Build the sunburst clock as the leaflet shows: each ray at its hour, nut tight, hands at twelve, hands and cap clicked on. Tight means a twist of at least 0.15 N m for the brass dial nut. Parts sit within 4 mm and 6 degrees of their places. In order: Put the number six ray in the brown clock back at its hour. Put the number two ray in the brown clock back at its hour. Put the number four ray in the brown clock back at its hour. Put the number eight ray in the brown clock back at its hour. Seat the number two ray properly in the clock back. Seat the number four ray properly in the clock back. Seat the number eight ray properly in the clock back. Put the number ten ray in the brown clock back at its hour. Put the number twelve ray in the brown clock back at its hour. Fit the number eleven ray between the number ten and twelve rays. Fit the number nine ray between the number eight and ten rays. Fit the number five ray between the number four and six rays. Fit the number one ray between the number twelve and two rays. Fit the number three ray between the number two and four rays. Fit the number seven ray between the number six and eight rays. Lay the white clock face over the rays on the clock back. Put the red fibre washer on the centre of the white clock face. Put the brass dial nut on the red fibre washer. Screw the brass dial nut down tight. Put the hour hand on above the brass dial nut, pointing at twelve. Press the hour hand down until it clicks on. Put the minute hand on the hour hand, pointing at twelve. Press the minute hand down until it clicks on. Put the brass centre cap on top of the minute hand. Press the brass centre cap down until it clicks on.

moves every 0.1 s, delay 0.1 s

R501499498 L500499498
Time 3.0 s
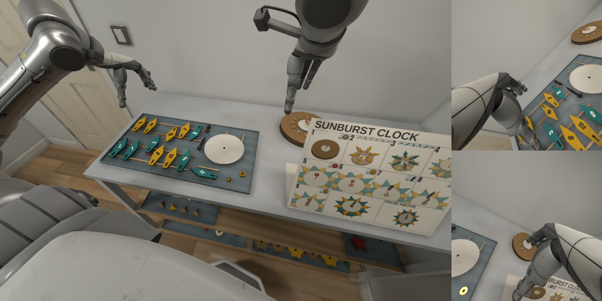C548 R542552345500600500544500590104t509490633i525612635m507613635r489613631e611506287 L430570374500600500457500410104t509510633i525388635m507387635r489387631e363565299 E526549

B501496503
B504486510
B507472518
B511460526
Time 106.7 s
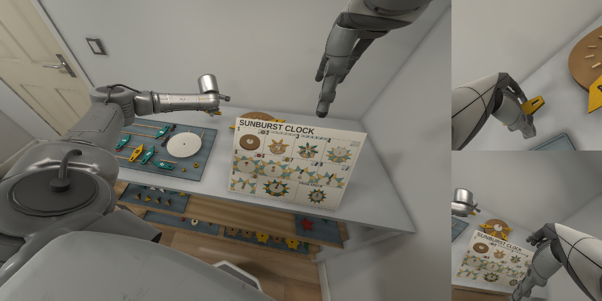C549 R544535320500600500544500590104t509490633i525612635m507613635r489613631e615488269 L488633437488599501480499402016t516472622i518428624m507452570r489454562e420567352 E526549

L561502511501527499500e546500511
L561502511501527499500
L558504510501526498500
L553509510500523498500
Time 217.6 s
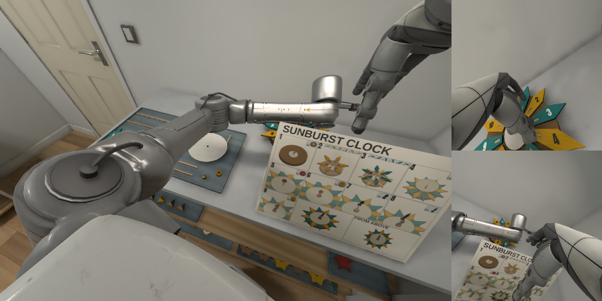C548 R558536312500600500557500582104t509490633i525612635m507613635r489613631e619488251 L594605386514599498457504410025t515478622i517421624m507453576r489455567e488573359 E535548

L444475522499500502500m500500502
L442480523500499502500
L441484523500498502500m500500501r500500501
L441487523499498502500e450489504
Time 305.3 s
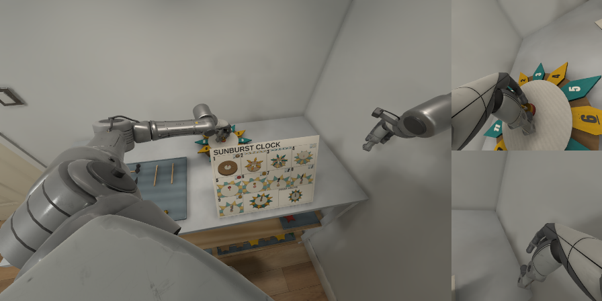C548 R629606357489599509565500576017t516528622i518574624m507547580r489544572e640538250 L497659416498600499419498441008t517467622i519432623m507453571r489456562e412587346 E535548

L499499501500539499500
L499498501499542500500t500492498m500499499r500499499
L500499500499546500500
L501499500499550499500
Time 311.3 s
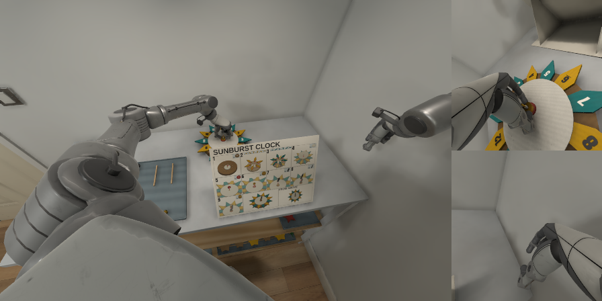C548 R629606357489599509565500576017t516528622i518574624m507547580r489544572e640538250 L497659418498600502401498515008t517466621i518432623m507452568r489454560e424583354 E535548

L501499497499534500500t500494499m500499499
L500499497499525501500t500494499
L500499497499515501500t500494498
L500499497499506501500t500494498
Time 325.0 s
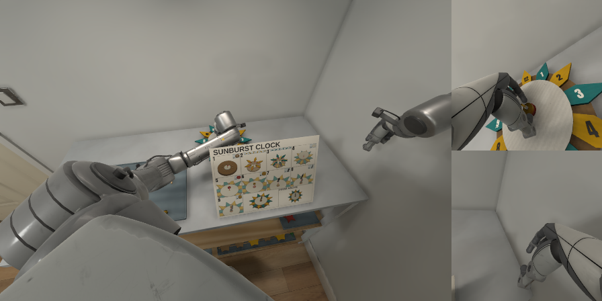C548 R629606357489599509565500576017t516528622i518574624m507547580r489544572e640538249 L497659417500600500528500404015t516471622i518427623m507453580r489456571e439620332 E535548

L500499499500501500500t500498500i500502500
L500499499500503500500t501496500i500504500
L500499499500507500500t501496500
L499499499500511500500t500496500i500504500
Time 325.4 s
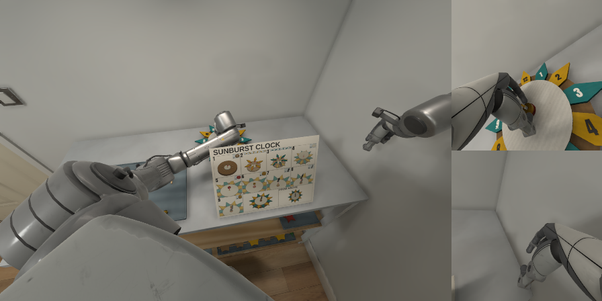C548 R629606357489599509565500576017t516528622i518574624m507547580r489544572e640538249 L497659417500600500524500403012t517469622i518430623m507453580r489456571e439620332 E535548

L499498499500519500500t500499500i500501500
L499498499500528500500t500496499i500503499m500500499r500500498
L499499500500538500500t500493498i501507497m500500496r500500497e466479508
L500500500499545499500t500493498r500500497
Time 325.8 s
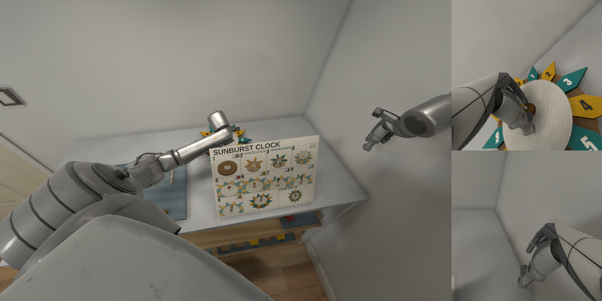C548 R629606357489599509565500576017t516528622i518574624m507547580r489544572e640538250 L497659417498600500490499400009t517467622i518431623m507453579r489456570e431617332 E535548

L500499500499547499500t500492498i501508497m500500497r500500497
L500499499499547498500t500492498i501507498m500500497r500500497
L500499499499547498500t500492498m500500497r500500497
L500499499499546499500t500492498m500500497r500500497
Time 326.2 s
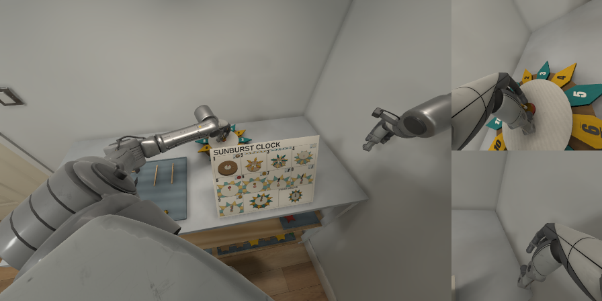C548 R629606357489599509565500576017t516528622i518574624m507547580r489544572e640538250 L497659418498600499428498431008t517466621i518432623m507453574r489456566e417603339 E535548

L500499500499546499500t500493498m500500497r500499497
L500499500499547499500
L500499499499548499500t500493499m500500497r500499498
L501499499499547499500
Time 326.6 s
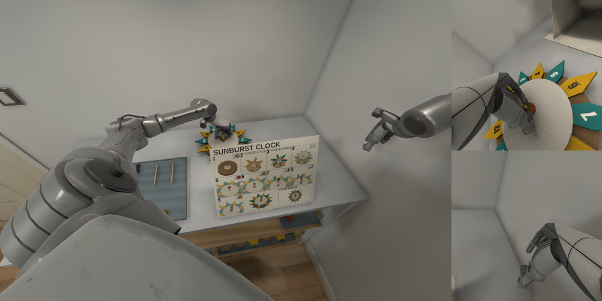C548 R629606357489599509565500576017t516528622i518574624m507547580r489544572e640538250 L497659418498600501400498494008t517466621i518431623m507453571r489455563e420589349 E535548

L501499498498543499500t500493498m500499498r500499498
L501499498498538500500
L501499498499530501500
L501498497500522501500
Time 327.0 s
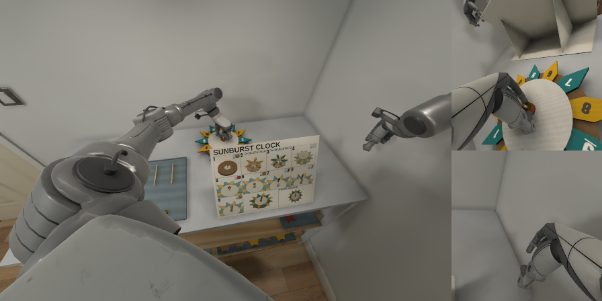C548 R629606357489599509565500576017t516528622i518574624m507547580r489544572e640538249 L497659418500600500415500552008t517466621i518431623m507452568r489454561e440586357 E535548

L500498497500512501500
hold
hold
L500499498500498500500t500495499i501506498r500499500
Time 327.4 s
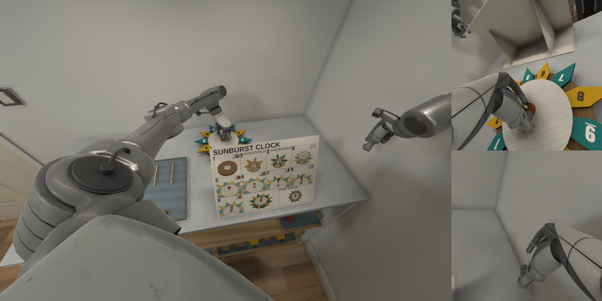C548 R629606357489599509565500576017t516528622i518574624m507547580r489544572e640538249 L497659418499600501423499564009t517466621i518431623m507452568r489454560e449584359 E535548

L500499499500495500500t500498500i500502500r500499500
L500499499500488500500t500501500i500499500r500501500
L500499499500479500500r500501500
L499499499500468500500t500501500i500499500
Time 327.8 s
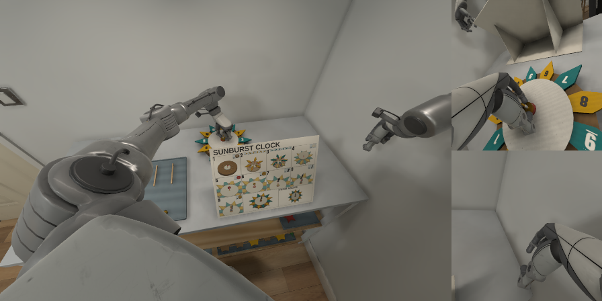C548 R629606357489599509565500576017t516528622i518574624m507547580r489544572e639538249 L497659418499600500415499553010t517467622i518430624m507452568r489454560e446585358 E535548

L498499498501458500500t500501500i500499500
L498499497501453499500t500503500i500498500
L499498497501451499500
L501499497501450499500t500501500e471522474
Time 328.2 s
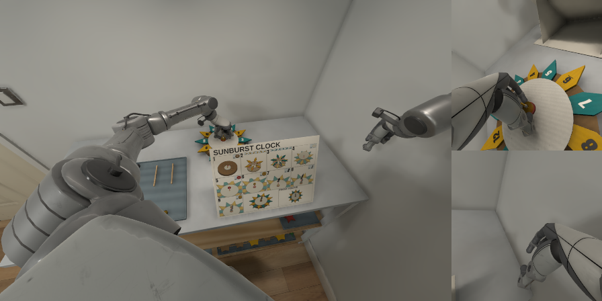C548 R629606357489599509565500576017t516528622i518574624m507547580r489544572e640538249 L497660418497600499400497493013t516469622i518428624m507452568r489454560e425589351 E535548

L502499497502449498500m500501502r500501502e487543467
L501499498502448499500t500501500m500501506r500501506
L500499498502446500500m500500506r500501507e518548470
L500499498503446500500i500499500m500500507r500501506
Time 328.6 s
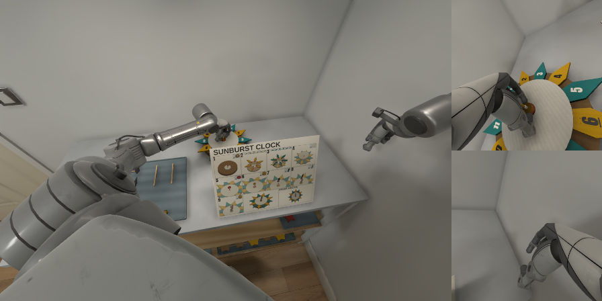C548 R629606357489599509565500576017t516528622i518574624m507547580r489544572e640538249 L497659418499600498434498425014t516470622i518428624m507453572r489456565e417603339 E535548

L500499498502446501500m500500506r500501505
L500499498502453501500t500501501
L501499498502464502500
L501500498501478502500m500500501
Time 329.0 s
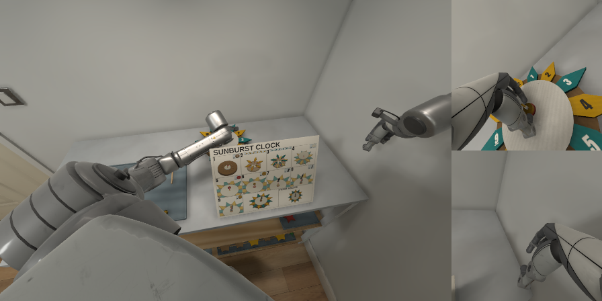C548 R629606357489599509565500576017t516528622i518574624m507547580r489544572e640538250 L497659418501600500501500400016t516471622i518427624m507453579r489457571e432619330 E535548

hold
hold
L499499499500500501500
Lt500499500i499501500
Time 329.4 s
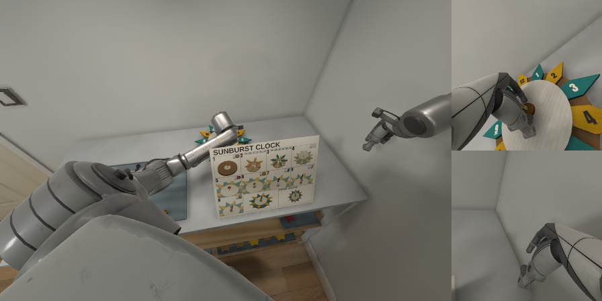C548 R629606357489599509565500576017t516528622i518574624m507547580r489544572e640538250 L497659418500600500514500401016t516472622i518427624m507453580r489457571e438622329 E535548

Lt501495500i500504500
Li500505500
Lt501495500i501505500
Lt500499500i501505500
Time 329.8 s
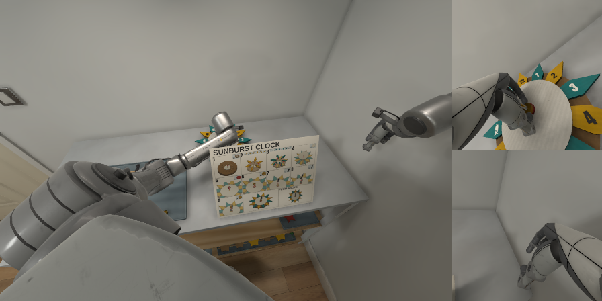C548 R629606357489599509565500576017t516528622i518574624m507547580r489544572e640538250 L497659418499600500514500401011t516468623i518431624m507453580r489457571e438622329 E535548

Lt500497499i500502499
Lt501485494i502514493m500500498r500500499
Lt503473489i505523486m500500496r500500497
Lt504468486i506528483
L500499499500501500500t504469486m500500497r500500497
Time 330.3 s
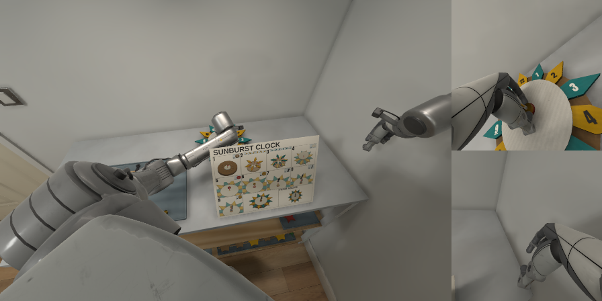C548 R629606357489599509565500576017t516528622i518574624m507547580r489544572e640538250 L497660418499600500514500401008t517467622i518433623m507453578r489457570e438622329 E535548

L500500499500503500500t504469486m500500497r500500497
L500501499500508500500t504469486m500500497r500500497
L500502499500513500500t504469486m500500497r500500497
L500502499500519500500t504469486m500500497r500499497e481492504
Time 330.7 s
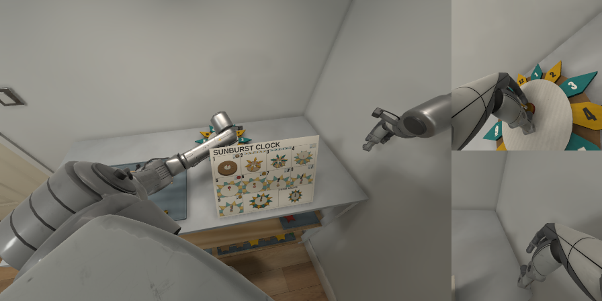C548 R629606357489599509565500576017t516528622i518574624m507547580r489544572e640538250 L497660418499600500508500400007t517466622i519433623m507453574r489457565e437621330 E535548

L500502500500524499500t504469486m500500497r500499497
L500502500500526499500t504469486m500500497
L500502499500527499500t504469486m500499497r500499498
L500502499500527500500t504469486
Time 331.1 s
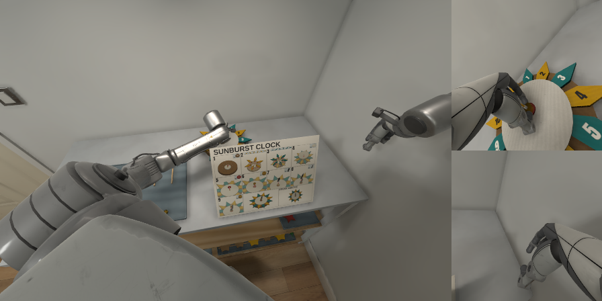C548 R629606358489599509565500576017t516528622i518574624m507547580r489544572e640538250 L497659418499600500476499403007t517466622i519433623m507453570r489456562e428616332 E535548

L500502499500527500500t504469486r499498499
L500502499500527499500t504469486
L500502499500527499500t504469486
L500502499499527499500t504469486
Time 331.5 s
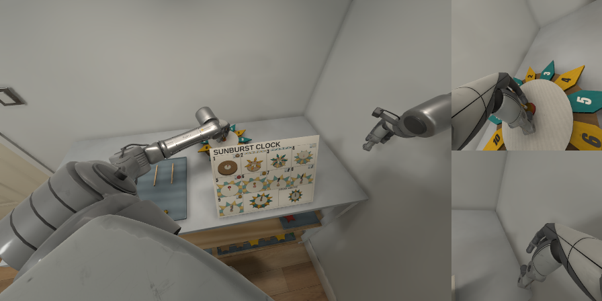C548 R629606358489599509565500576017t516528622i518574624m507547580r489544572e640538250 L497660418499600500439499421008t517466622i519433623m507452568r489454560e419608336 E535548

L500502499499527499500t504469486
L500502499499527500500t504469486
L500502499499527500500t504469486
L500502499499527499500t504469486
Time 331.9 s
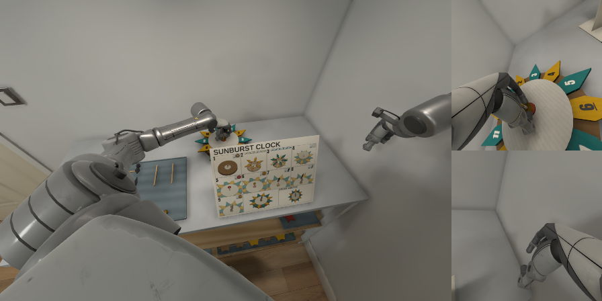C548 R629606358489599509565500576017t516528622i518574624m507547580r489544572e640538250 L497660418499600500413499451008t517466622i519433623m507452568r488453560e417598343 E535548

L500502499500527499500t504469486
L500501499500524500500t504469486
L500501498499520500500t504469486
L500501498499513500500t504469486
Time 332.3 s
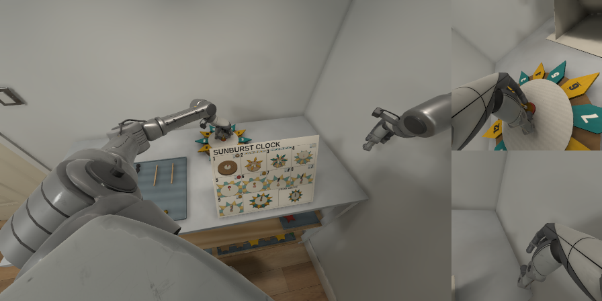C548 R629606357489599509565500576017t516528622i518574624m507547580r489544572e640538250 L497660418499600500401499487008t517466622i518433622m507452568r488453560e422593348 E535548

Lt504469486
Lt504469486
Lt504469486
L500501498500501500500t504469486
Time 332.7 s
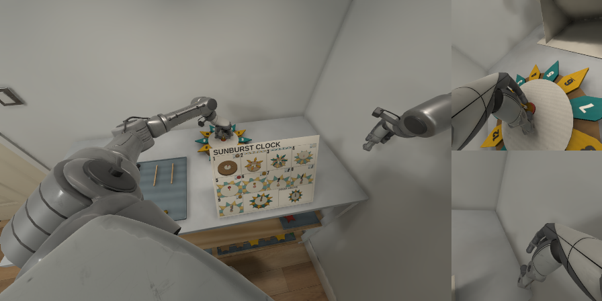C548 R629606357489599509565500576017t516528622i518574624m507547580r489544572e640538250 L497660418499600499400499498008t517466622i518433623m507452568r488453560e424592350 E535548

L500501498500507500500t504469486
L500501498500515500500t504469486
L500501498500519500500t504469486
L500501498500519500500t504469486
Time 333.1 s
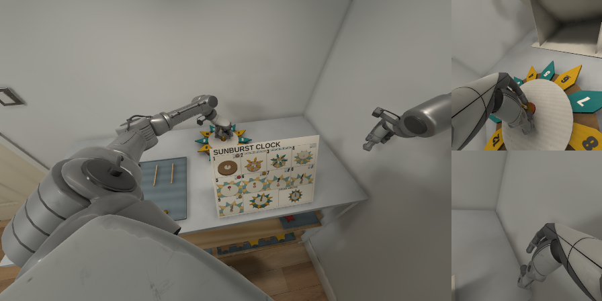C548 R629606357489599509565500576017t516528622i518574624m507547580r489544572e640538250 L497660418499600500401499511008t517466622i518433623m507452568r488453560e427591351 E535548

L500501498500513500500t504469486
Lt504469486
L500501497499502500500t504469486
Lt504469486
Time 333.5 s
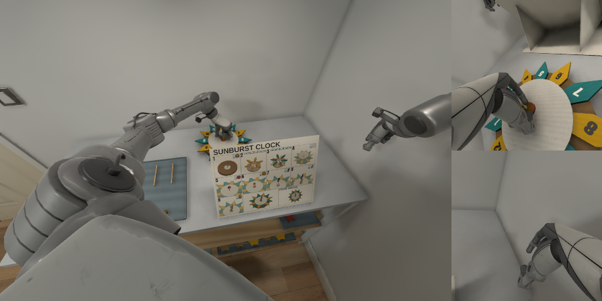C548 R629606357489599509565500576017t516528622i518574624m507547580r489544572e640538250 L497660418499600500403499525008t517466622i518433623m507452568r488453560e432590353 E535548

L500501498t504469486i506527484
L500501498500507500500t504469486
L500501497500516500500t504469486
L500501497500519500500t504469486
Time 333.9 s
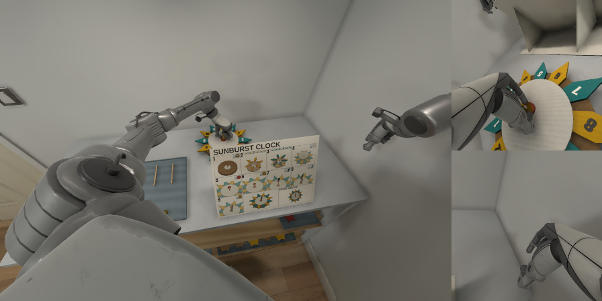C548 R629606357489599509565500576017t516528622i518574624m507547580r489544572e640538250 L497660418499600500405500531008t517466622i518433623m507452568r488453560e434590354 E535548

L500501498500518500500t504469486
L500501498500513500500t504469486
Lt504469486
Lt504469486
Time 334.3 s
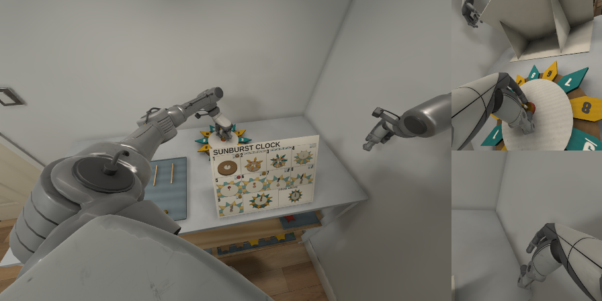C548 R629606357489599509565500576017t516528622i518574624m507547580r489544572e639538250 L497660418500600500413500550008t517466622i518433623m507452568r488453560e443588357 E535548

L499501497500502500500t504469486
Lt504469486
Lt504469486
L500501497500505500500t504469485
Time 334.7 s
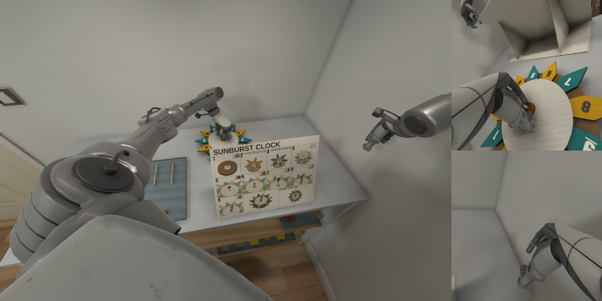C548 R629606357489599509565500576017t516528622i518574624m507547580r489544572e640538249 L497660418500600500414500551008t517466622i518433623m507452568r488453560e444587357 E535548

L500501497500509500500t504469485
L500501497500511500500t504469485
L500501497500511500500t504469486
L500501497500508501500t504469486
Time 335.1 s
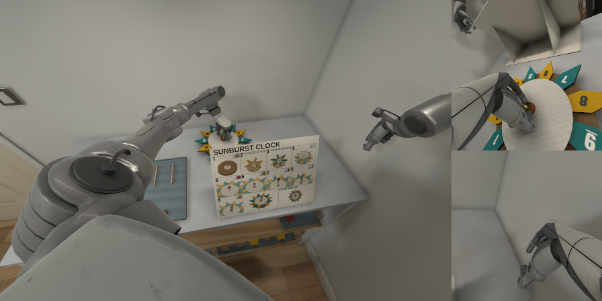C548 R629606357489599509565500576017t516528622i518574624m507547580r489544572e640538250 L497660418500600500420500560008t517466622i518433623m507452568r488453560e448586358 E535548

Lt504469486
L499501497500502500500t504469485
Lt504469485
L499501497500502500500t504469485
Lt504469486
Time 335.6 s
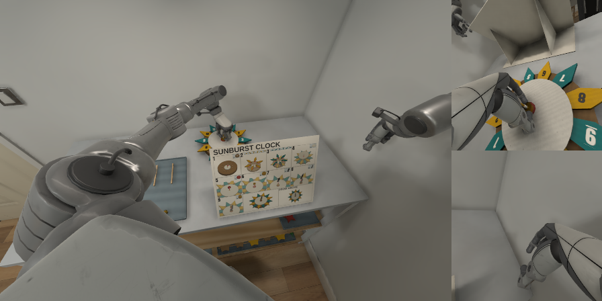C548 R629606357489599509565500576017t516528622i518574624m507547580r489544572e640538250 L497660418500600500422500563008t517466622i518433623m507452568r488453560e451585359 E535548

Lt504470486
Lt504470486
Lt504469486
Lt503471487i505526486
Lt501485495i502514494
Lt500501500i500501500
Li500500501
Lt500501500i500499500
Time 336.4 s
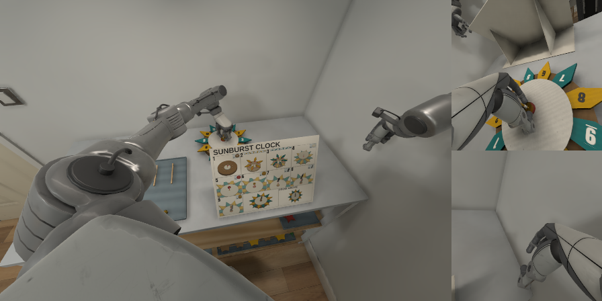C548 R629606357489599509565500576017t516528622i518574624m507547580r489544572e640538250 L497660418500600500423500564009t517466622i518432623m507452568r488453560e452585359 E535548

hold
Lt500501500i500499500
Lt499504500i499497500
hold
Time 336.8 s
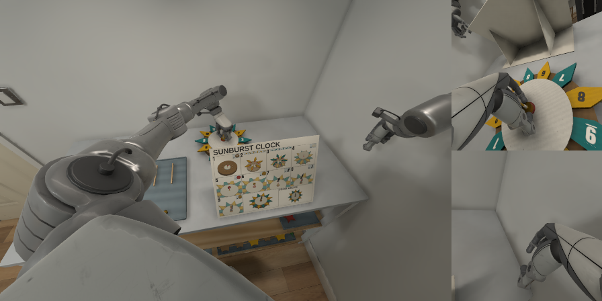C548 R629606357489599509565500576017t516528622i518574624m507547580r489544572e640538249 L497660418500600500423500564012t517469622i518430623m507452568r488453560e452585359 E535548

Li500497500
Li500499500m500501504r500501503
L500497497m500501506r501503507
L500496497i500500501m500500506r501503507
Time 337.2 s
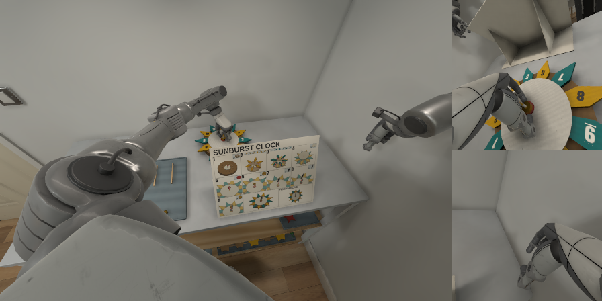C548 R629606357489599509565500576017t516528622i518574624m507547580r489544572e640538249 L497660418500600500424500564017t516472622i518427623m507452569r488454561e452585359 E535548

L500496497m500500507r500501506
Lm499500506r500500504
Lr500500503
Lm500500502
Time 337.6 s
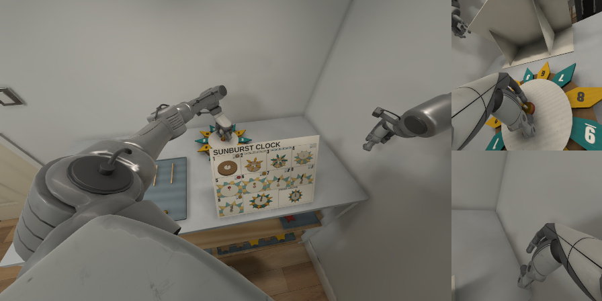C548 R629606357489599509565500576017t516528622i518574624m507547580r489544572e640538249 L497660418499600500424500564017t516472622i518427624m507453578r489456570e451585359 E535548

hold
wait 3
L500498496
L500497495
hold
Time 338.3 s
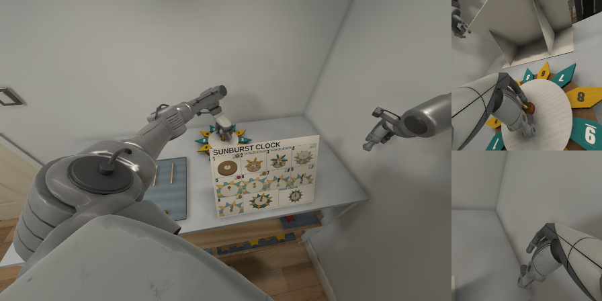C548 R629606357489599509565500576017t516528622i518574624m507547580r489544572e640538249 L497660418499600500424500564017t516472622i518426624m507453580r489457571e451585359 E535548

hold
L500499498
hold
L500497497t500502500i500498500
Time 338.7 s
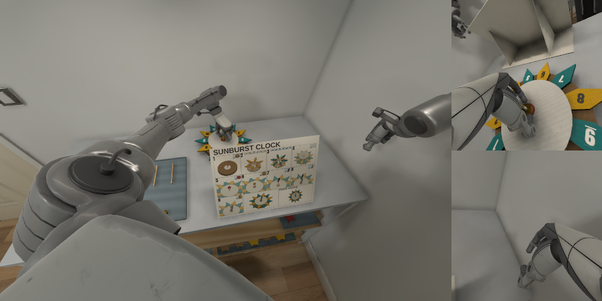C548 R629606357489599509565500576017t516528622i518574624m507547580r489544572e640538249 L497659417499600500423500564017t516472622i518426624m507453580r489457571e450586359 E535548

L500496497
R499494498 L499491498
R500486498 L499482498
R500473498 L496469496500498500500e483489502
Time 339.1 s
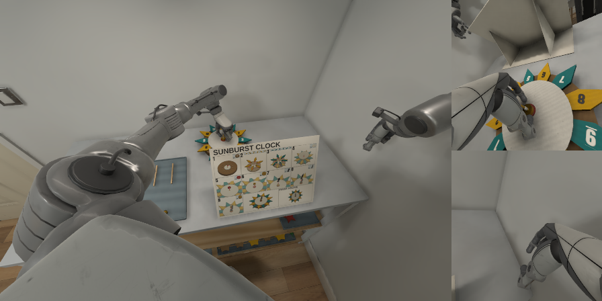C548 R629605357489599509565500576017t516528622i518574624m507547580r489544572e640537249 L497658417499600500424500564019t516474622i518425624m507453580r489457571e449585359 E535548

R500459498 L491456492500495500500e466486500
R499447498 L482447487500490500500e451484496
R499443498 L474446483499485499500e442483489
R499441498 L472445482499483499500e444478487
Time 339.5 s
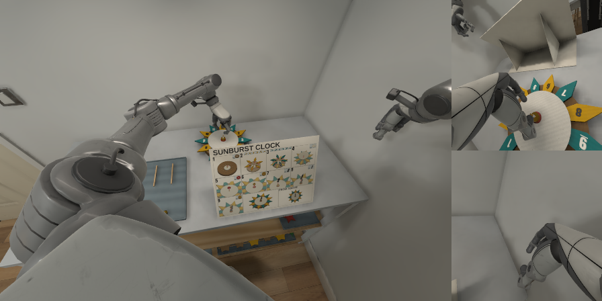C548 R629589357489599509565500576017t516528622i518574624m507547580r489544572e639529247 L493641415498600500419498558019t516474622i518425624m507453580r489457571e432580357 E535548

R500441499 L474444483499484499500
R501445499 L477445485499485499500
R501450498 L479448486499487499500
R501459498 L482459488499490499500
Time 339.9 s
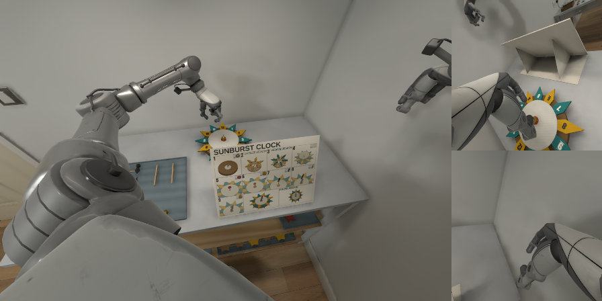C548 R629564357489599509565500576017t516528622i518574624m507547580r489544572e638518247 L482617408499600501407499537019t516474622i518425624m507453580r489457571e409568351 E535548

R501472498 L486476490499492499500
R500485499 L492490494499495500500
R501494499 L497496497
R501499499
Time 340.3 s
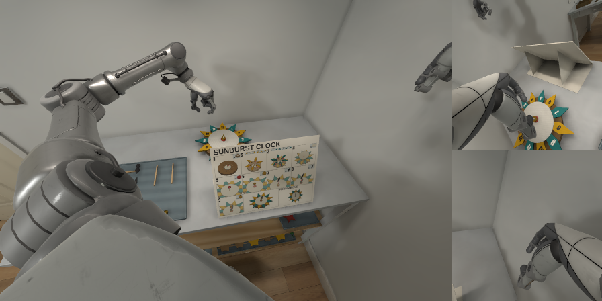C548 R629551357489599509565500576017t516528622i518574624m507547580r489544572e636513248 L476606405500600500403500526019t516474622i518425624m507453580r489457571e399560346 E535548

hold
hold
hold
hold
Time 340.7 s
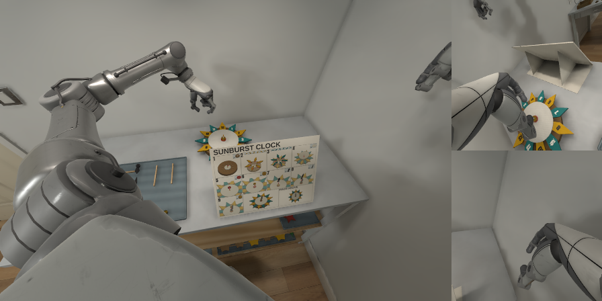C548 R629551357489599509565500576017t516528622i518574624m507547580r489544572e636513247 L476606404499600499403500526019t516474622i518425624m507453580r489457571e399560346 E535548

R500498497
hold
R500499498
hold
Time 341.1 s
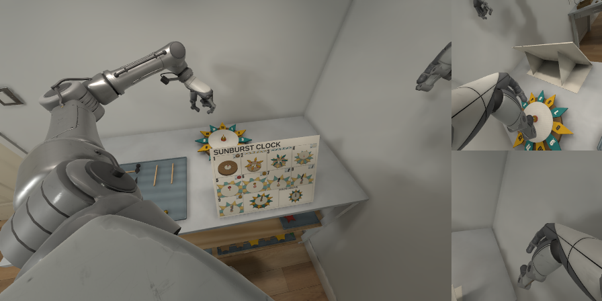C548 R629550357489599509565500576017t516528622i518574624m507547580r489544572e636513247 L476606404499600499403500526019t516474622i518425624m507453580r489457571e399560346 E535548

hold
B501499503
B503496513
B505491527
B508486541
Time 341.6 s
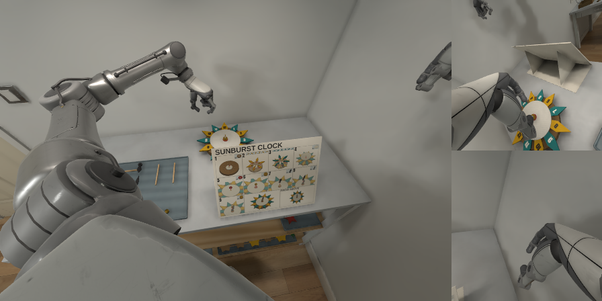C548 R629550357489599509565500576017t516528622i518574624m507547580r489544572e636513246 L476605405499600500403500526019t516474622i518425624m507453580r489457571e400560347 E535548

B511482553
B514479562
B515478568
B515477572
